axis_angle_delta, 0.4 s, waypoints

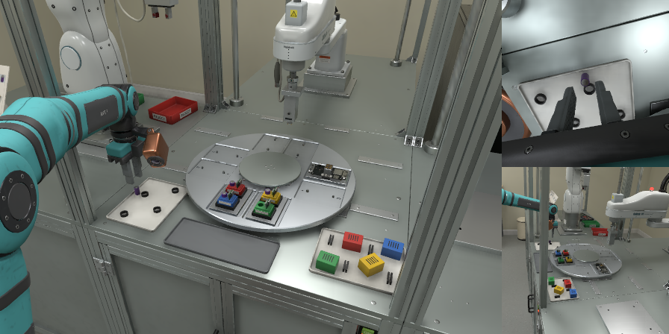R 812 22 66, 0 0 -100, 93 -36 0, 28. Base. Camera -47 -308 647, 84 0 -54, 0 -100 0

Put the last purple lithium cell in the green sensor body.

position: 0.0 0.0 -3.4
